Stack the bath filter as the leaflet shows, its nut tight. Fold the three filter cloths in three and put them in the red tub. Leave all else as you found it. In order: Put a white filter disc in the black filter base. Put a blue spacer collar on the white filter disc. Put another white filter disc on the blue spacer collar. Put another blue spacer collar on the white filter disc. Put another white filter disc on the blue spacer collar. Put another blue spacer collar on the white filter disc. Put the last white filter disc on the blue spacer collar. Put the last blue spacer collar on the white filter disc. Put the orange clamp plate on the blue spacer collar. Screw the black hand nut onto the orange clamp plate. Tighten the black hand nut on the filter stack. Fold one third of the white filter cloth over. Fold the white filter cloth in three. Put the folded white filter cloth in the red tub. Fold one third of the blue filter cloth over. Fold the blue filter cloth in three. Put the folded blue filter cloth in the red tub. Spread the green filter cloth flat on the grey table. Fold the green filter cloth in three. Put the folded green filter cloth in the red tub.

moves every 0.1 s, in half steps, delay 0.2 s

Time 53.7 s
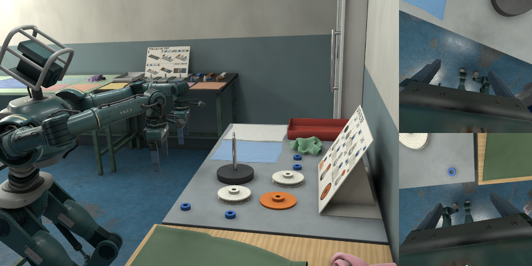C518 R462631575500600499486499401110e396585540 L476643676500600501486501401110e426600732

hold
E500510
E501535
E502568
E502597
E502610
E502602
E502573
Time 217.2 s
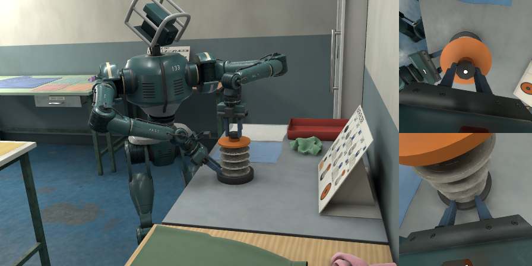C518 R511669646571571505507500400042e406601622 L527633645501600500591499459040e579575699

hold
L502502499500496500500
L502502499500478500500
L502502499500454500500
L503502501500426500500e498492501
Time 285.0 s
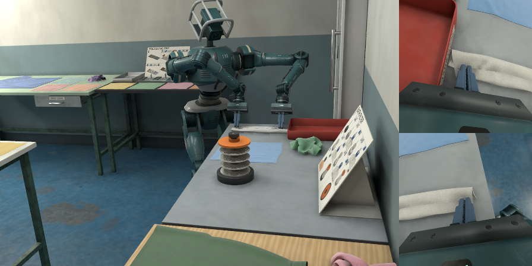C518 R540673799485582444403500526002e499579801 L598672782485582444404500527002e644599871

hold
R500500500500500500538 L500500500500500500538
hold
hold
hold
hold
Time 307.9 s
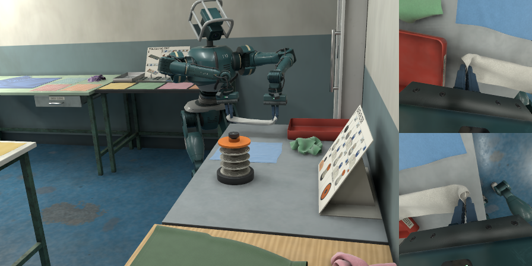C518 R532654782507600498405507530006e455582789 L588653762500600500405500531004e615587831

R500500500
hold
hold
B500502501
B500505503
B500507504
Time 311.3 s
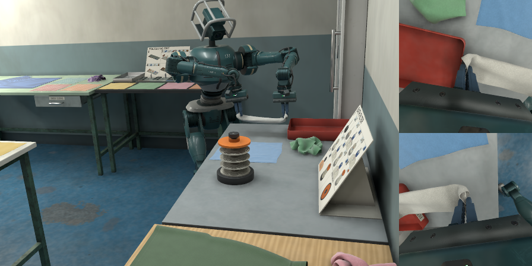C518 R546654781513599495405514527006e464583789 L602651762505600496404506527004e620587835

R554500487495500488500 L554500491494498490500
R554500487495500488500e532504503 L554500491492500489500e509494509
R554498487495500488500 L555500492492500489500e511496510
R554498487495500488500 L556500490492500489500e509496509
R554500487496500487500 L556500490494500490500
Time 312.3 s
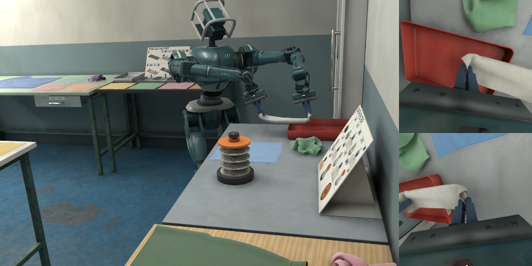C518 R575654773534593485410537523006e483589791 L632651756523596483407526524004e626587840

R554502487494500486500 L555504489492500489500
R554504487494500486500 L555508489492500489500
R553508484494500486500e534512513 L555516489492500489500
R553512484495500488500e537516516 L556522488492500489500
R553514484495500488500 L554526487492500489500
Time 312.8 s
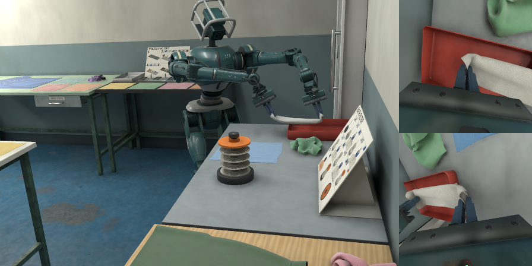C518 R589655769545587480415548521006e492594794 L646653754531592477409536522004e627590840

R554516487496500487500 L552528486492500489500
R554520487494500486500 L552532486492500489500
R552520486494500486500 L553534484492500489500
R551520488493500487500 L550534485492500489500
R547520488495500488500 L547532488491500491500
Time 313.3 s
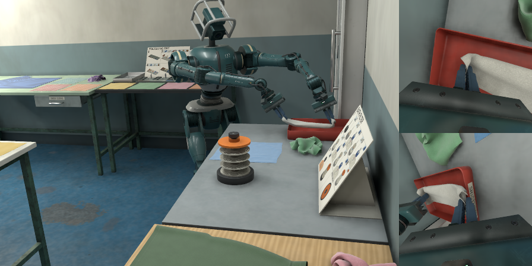C518 R604659766554581477421558518006e502602799 L660661750539587471413545519004e626597838

R536516491496500491500 L536524491493500492500
R523510494496500494500 L523516494
hold
L503502499
R500500500
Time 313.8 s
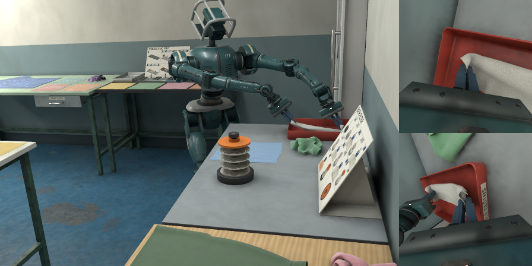C518 R612662764560576474425564515006e510607805 L668666748543584467415550517004e623603836

hold
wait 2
R500500500501500498518 L500502500
L500504500
L498508499
L498510499
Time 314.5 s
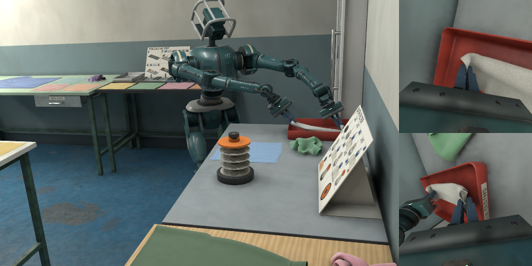C518 R612662764560576474425565516017e510607805 L668667748543584467415550517004e623604836

R497496501 L498512499
R495490502 L497510501
R492482503 L497508501
R489476504 L500506500
R486470506
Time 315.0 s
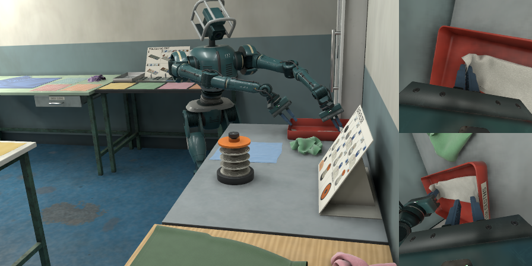C518 R611660764560575474425565516024e508606803 L667669747543584467415550517004e622605836

R481468506501500503507e480466481 L500502500
R475470510503500508500 L503500499e496496498
R468472511505500512500 L507502499498500499500
R457476510507500517500 L513502496
R450478511509500522500 L518506496499500497500
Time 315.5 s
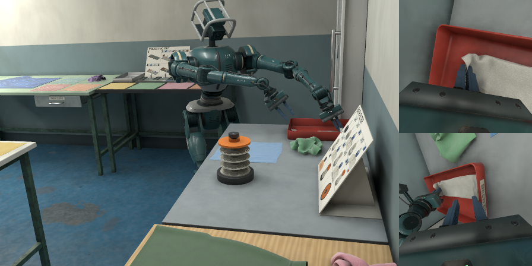C518 R606653766557578475423562517031e503599799 L667670747543584467415551517004e622606835

R449480512511500523500 L519506494497500496500
R452480511511500523500 L519504494
R463486506509500518500 L513504496497500496500
R477490506505498512500 L508504497
R489496504
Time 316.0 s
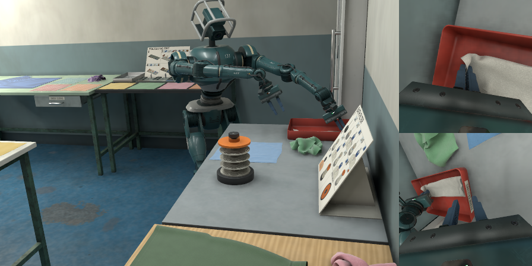C518 R593648768541590482413544522031e498591796 L672671746545582465416552516004e616610832

R496498503501500503500 L503502499
hold
L500502500
hold
hold
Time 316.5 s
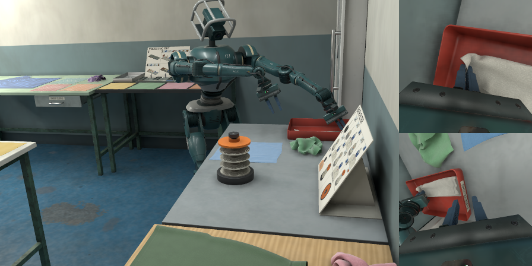C518 R591647769538591483412541522031e497591796 L672671746545582465417553516004e615611831

R495502497 L500500500500500500522
R486504497501500503500
R471506495502500505500 L502498501
R462508494504500506500 L500498500
R455510491504500509500 L497500501
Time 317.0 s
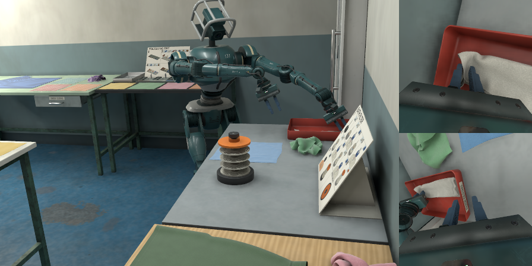C518 R588648768537592483411540522031e495591795 L673670746546582464417553516025e616610832

R453512492504500509500e468492488 L498496499
R450510493504500509500 L500488500
R450510493504500509500 L498478499
R451510491504500511500 L499470502
R453510492504500511500 L496468500502500501506
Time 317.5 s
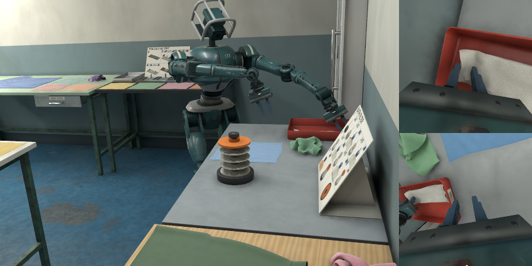C518 R576650766530595487408532524031e487590792 L672668746545582465417553516026e618608833

R450510493504500509500 L488462501501500503500
R450510493504500509500 L476458503501500507500
R450510493504500509500 L465454507500500509500
R452510494504500509500e471492495 L451458504501502512500
R451510491504500509500 L434468502503504513500
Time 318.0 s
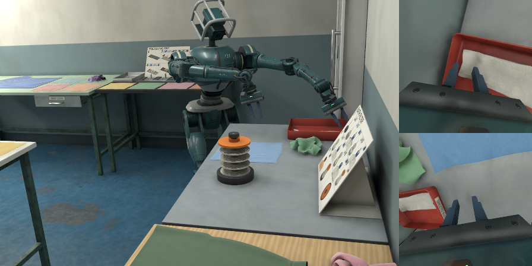C518 R564653765522597490406524525031e481590790 L669659747543583465415551516032e623601836

R453508492502500510500 L424480500502504514500e509466509
R470506496 L449490499502502510500e502482501
R489502499501500503500 Le499494502
hold
L500502500
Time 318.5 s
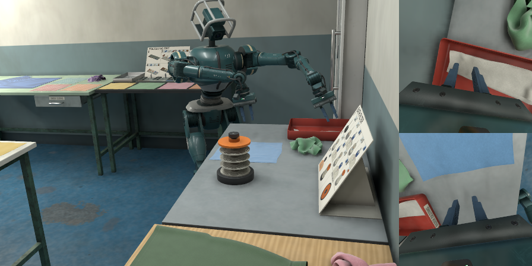C518 R554655763516598492405517525031e474589789 L655653747534587466411542519032e627593839

R496502500 L492500498501500503500
R479506496503500504500 L459500497501500507500
R463510493504500506500 L421498496502502514500
R457512492503500508500 L402496495503504517500
R458516494503500508500 L397494495504504520500e490486493
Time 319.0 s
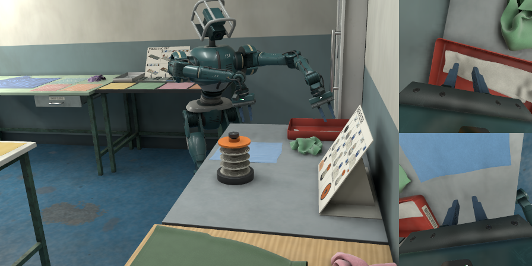C518 R550656762513599494404515526031e472589788 L647653747530589466409537520032e626592839

R461518494504500506500 L399496496504502520500e488488489
R462520494504500506500 L399494496504502520500e486490488
R463518493502500505500 L399496496504504520500e486496488
R464520495502500505500 L402498495503504517500e482500482
R465520494502500505500 L411506493504502515500e479504483
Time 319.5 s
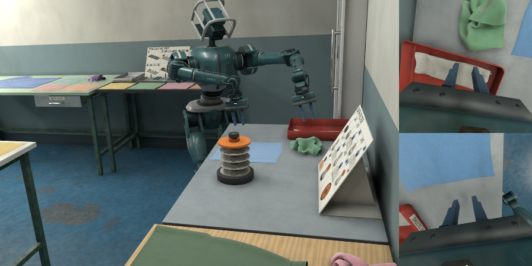C518 R540661761507600496404508526031e466591788 L620652746513594468405521523032e623589837

R465520494504500506500 L419516493506502514500e472512475
R465520494504500506500 L429526489507502513500e468516475
R463520493504500506500 L437534486506502510500e464520473
R465518494502500505500 L442538486507500508500
R469516495502500505500 L444538487507500508500
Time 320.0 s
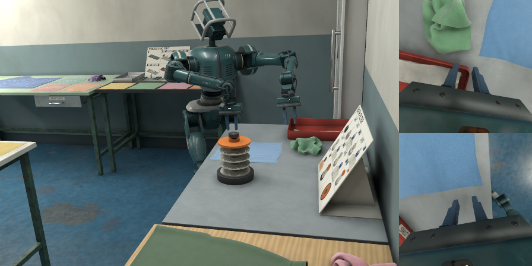C518 R530666759502600499403503526031e461593788 L600657743502596473404509526032e616592831

R477512497 L445536488507502508500
R486508497501500503500 L450532488508502506500
R492504498 L463526493506500505500
L476516495
L490508497
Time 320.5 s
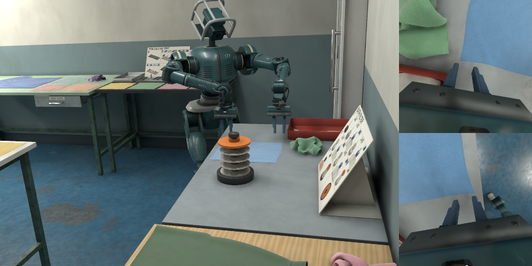C518 R525668758499600500403500526031e459594788 L587665740495598479404501526032e605599824

hold
hold
hold
R500506496 L502506492
R499514488 L501514485
R497526483 L498526481
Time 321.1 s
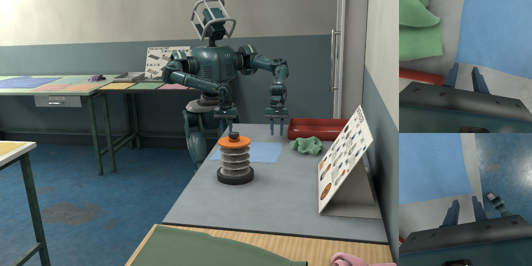C518 R525669758499600500403499526031e459594787 L585666740495598479403501526032e603601823

R496532482 L499532479
R496532487 L499532484
R499528493 L500528491
R499520497 L502522496
R500516500 L501516498
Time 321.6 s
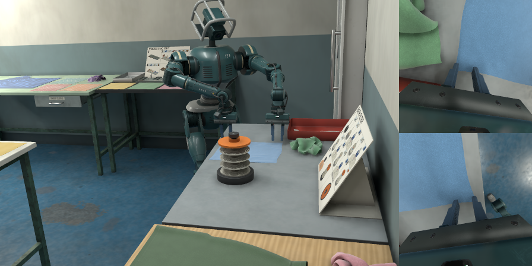C518 R524675755499600500403499526031e460598787 L585672736495598480404500526032e595606821

R500510500 L500510500
R501506498 L500512500
R500506500
hold
hold
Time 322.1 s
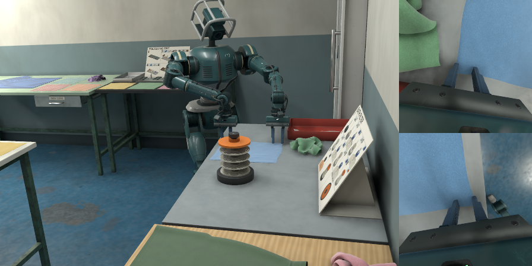C518 R524678755499600500403500526031e461600787 L585675735495598479404501526032e592608820

R503506499502500501496 L497512501500500500495
R505506498502500501493 L495512502
R505506498e509494500 L494512504502500501493
R504506497500500500493e507496499 L494512504502500501493
R505506498 L495512502500500500494
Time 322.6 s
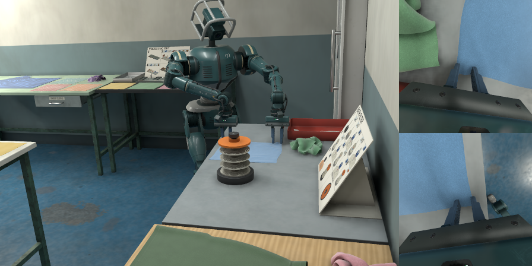C518 R525678755499600500403499526024e462599787 L585675735495598478404500526024e592608820

R504506500502500501496 L496512503500500500493e504498500
R505506498 L494512504
R505506498500500500496 L496512504502500501496
R505506498 L494512504
R505506498500500500497 L496512503502500501497
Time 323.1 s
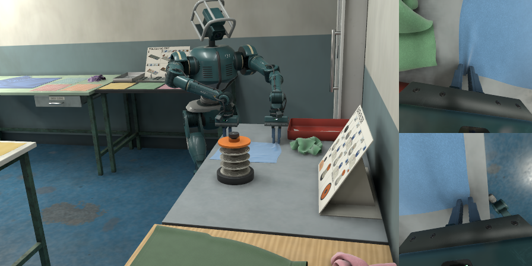C518 R526678754499600500403499526010e463599787 L583675735494597478403500526009e594607821

R507506499 L494512504
R504506500502500501497 L494512504503500499497
R504506500
hold
L496512503500500500504
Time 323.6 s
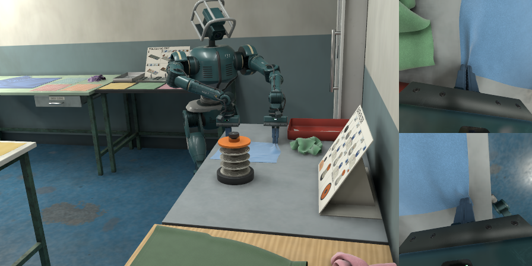C518 R527678754499600500403499526000e465599787 L582675736495598479403500526002e593607821

hold
hold
hold
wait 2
R497502501500500500520
R492498503500500500532
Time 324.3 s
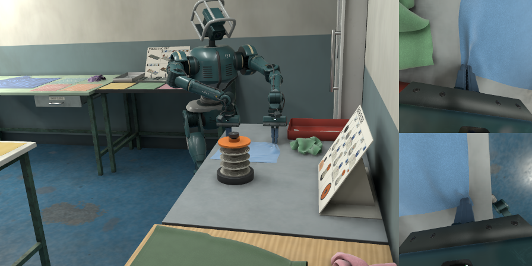C518 R527678754499600500403499526000e465599787 L582675736495597478403501526002e594607821

R490494502
R493492501
R496494498
R497498496
R499502493
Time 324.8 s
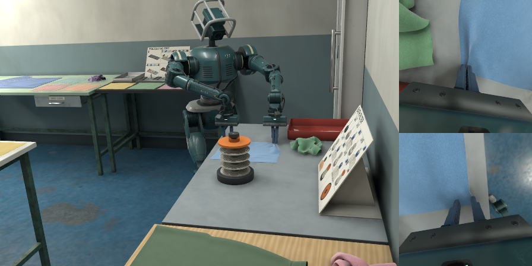C518 R525677754499600500403499526032e463598787 L582675736495597478403501526002e594607821

R500504491
R499506493
R498506495
R499508497
R501510498
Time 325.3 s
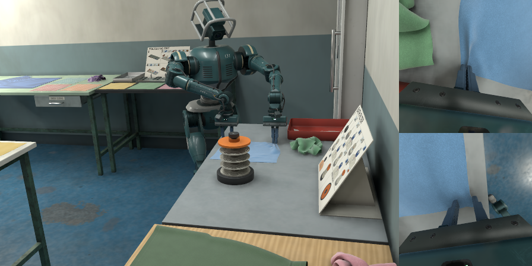C518 R525677753499600500403499526032e463599787 L582675736495597478403501526002e594607821

hold
R500506500
R500506500
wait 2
R503506499500500500494
R505506498
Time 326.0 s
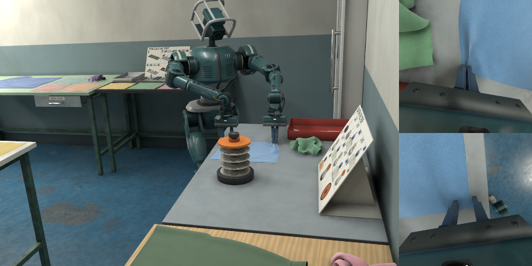C518 R525678753499600499403499526032e463599787 L582675736495597478403501526002e594607821

R505506498502500501495
R505506498
R505506498500500500496
R505506498500500500493
R504506500500498500495
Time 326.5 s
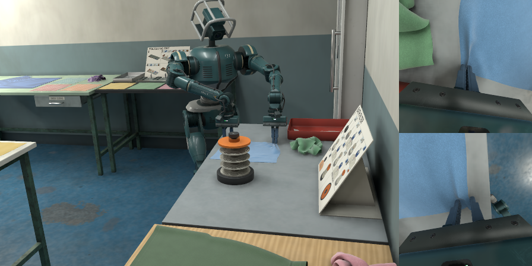C518 R526678752499600500403499526018e464600787 L582675736495597478403501526002e594607821

R505506498500498500494
R505506498
R505506498502500501497
R505506498
R505506498500500500497
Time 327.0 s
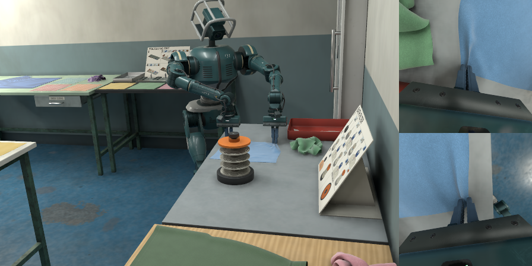C518 R528678752499600500403499525003e466600788 L582675736495597478403501526002e594607821

hold
hold
R500506500502500501504
hold
hold
hold
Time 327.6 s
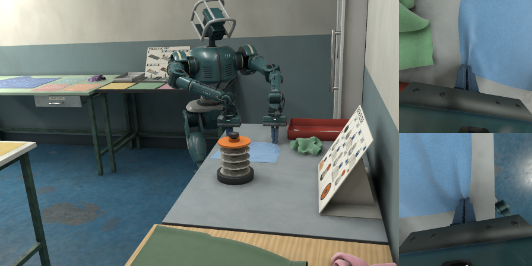C518 R528678752499600500403499525002e467600788 L582675736495597478403501526002e594607821

hold
R500504504 L499508506
R500502509 L501506512504502502500
R502496519 L504500520504502500500
R503490526 L503494529505500498500
R503488533 L505490534505500498500
R505490538 L507488539504500500500
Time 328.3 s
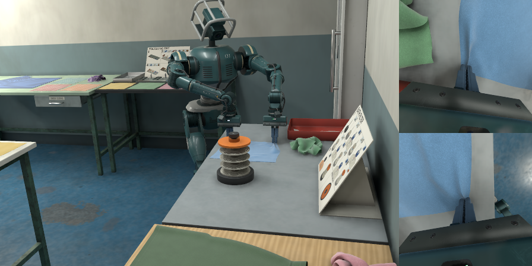C518 R529677755499600500403499525002e465599787 L582675739495598480404501527002e599605822

R508496542 L508492542504500500500
R509498545 L508498547505500498500
R509500549e498484499 L508500551507500499500e541480521
R508500551e498484499 L509500554507500499500e541478521
R511500555500500500500 L511500555
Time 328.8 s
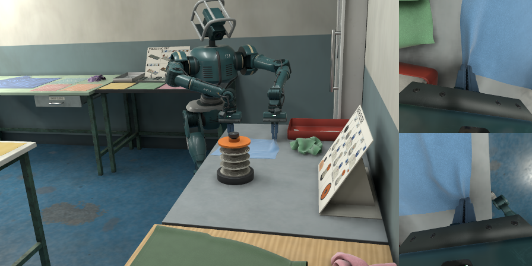C518 R531676765499600500403499525002e463596787 L584673749496599484404501527002e611600828

R511500557 L511500557505500498500
R513500558 L514500561507500499500
R515500559 L513500563507500499500
R516500562 L515500564505500498500
R517500564 L517500564505500498500e537486534
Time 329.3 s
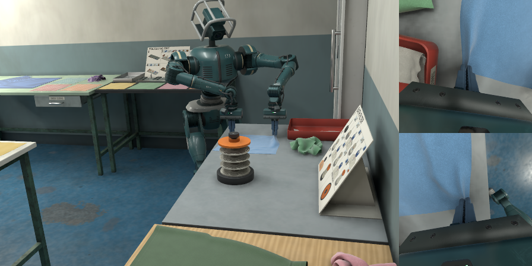C518 R533676780499600500403499525002e464595787 L588673765497599489404500526002e622596835

R517500564 L519500565505500498500e536486536
R518500567500500500500 L518500567507500499500e533484537
R519500565 L518500567
R518500567e528496503 L518502567505500498500
R519500565e530490504 L519500568507500499500
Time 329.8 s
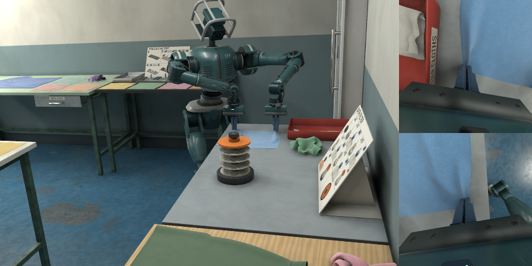C518 R538675797499600500403499526002e469594788 L592673782499600493404501526002e632592846

R517500564e533498505 L518500567507500499500
R516500562e533502505 L517502564505500498500
R516498557 L516500557505500498500
R512500542 L511500544
R508502529 L508502529
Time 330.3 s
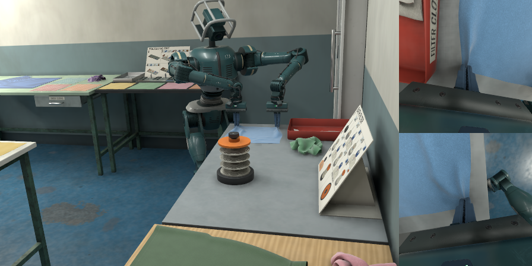C518 R542675814499600500403499526002e478593789 L597673799500600498404501526002e640591857

R504500513 L504500513
hold
R500500500
hold
hold
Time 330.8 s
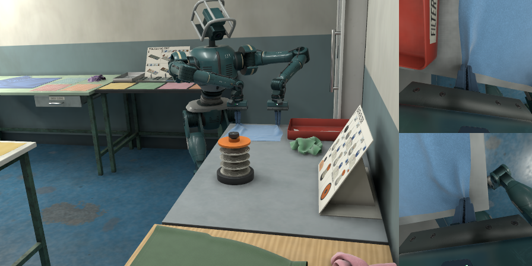C518 R544675819499600500403499526002e480594790 L598673804500600499404500526002e641591860

R498496499 L498496499
R499492497 L499492497
R499486493 L498484495503500499500
R498480490503500499500 L498480490505500498500
R496480485508500497500 L496478482508500497500
R493482479511500496500 L494480477510500498500
R493484474515500496500 L492484471513500497500
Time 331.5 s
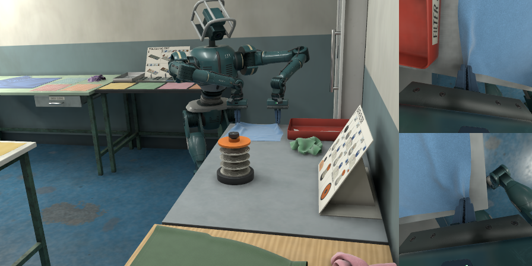C518 R544672817500600502403499525002e477593789 L598670803501600502404501526002e640589857

R490486470517500497500 L491488469513500496500
R490490466518500496500 L489490463516500495500
R489494463516500495500 L489492459515500496500
R488498462516500495500 L488496458515500496500
R489500461518500496500 L489500456513500496500
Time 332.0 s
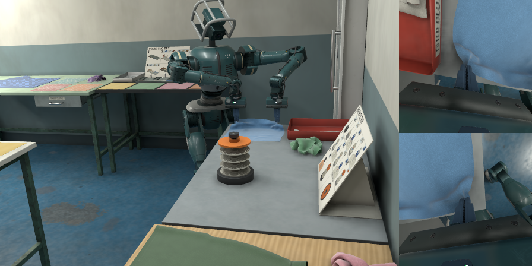C518 R542668810504599516403500525002e467595788 L595666795504599514404500526002e631589845

R489502461517500497500 L489504456513500496500
R489506461515502496500e482516500 L489506459513500496500
R490508466516502495500e487516500 L490510462516500495500
R491512469516500495500 L491512464516500495500e438518455
R491514473518500496500 L492518471515500496500
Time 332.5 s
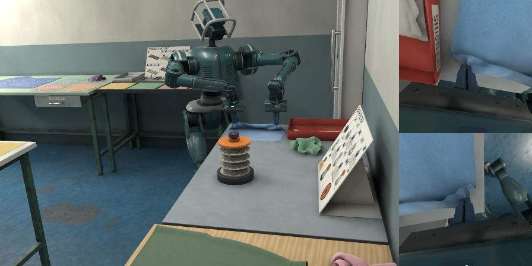C518 R539669800507595530403499526002e461600787 L592666783508596527403500526002e618593832

R494516477518500496500 L495518475513500496500
R495520484515500496500 L496524482513500496500
R496520489513500496500 L496522487512500495500
R496516494511500496500 L499518493509500496500
R498512495507500499500 L499512497505500498500
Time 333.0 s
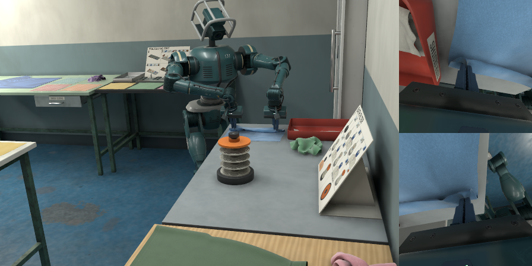C518 R537673794511589544403499526002e460607788 L591671777511591540403500526002e603600823

L501506498503502499500
hold
R500500500500500500500 L500500500500500500500
hold
hold
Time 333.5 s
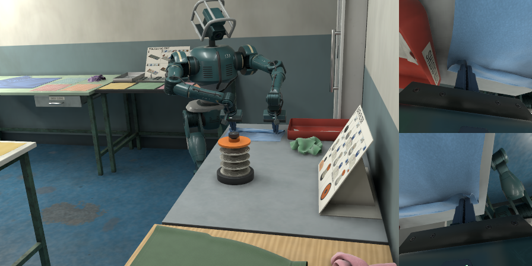C518 R536675793512587548403499526002e460609788 L590673776513589543404501527002e600602822

R499496502503500499500 L500498500503500499500
R501494503508500497500 L501494503507500499500
R501490503516500495500 L503490504513500497500
R502486505522500496500 L502486505516500495500
R501484507526500493500 L501484507519500494500
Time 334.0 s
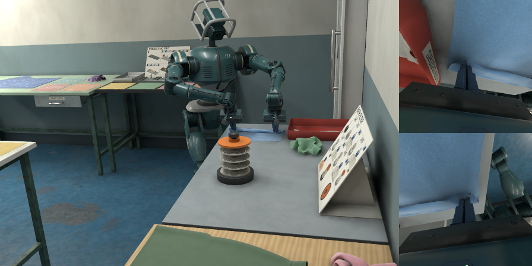C518 R537675793513586550403499526002e460609788 L590672776512588545404500526002e598603822

R501482507526500493500 L503484508519500494500
R499484506526500493500 L506486505516500495500
R501484507523500494500 L504490506513502496500e421540492
R500488504518500496500 L500492504e439532496
R499492502513500497500 L497498505505500498500e469512500
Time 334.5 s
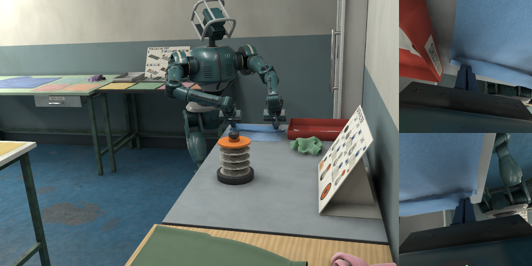C518 R537670795518570569403499526002e461615789 L592668778516579559403500526002e581610819

L502498501501500498500e494502499
hold
hold
hold
hold
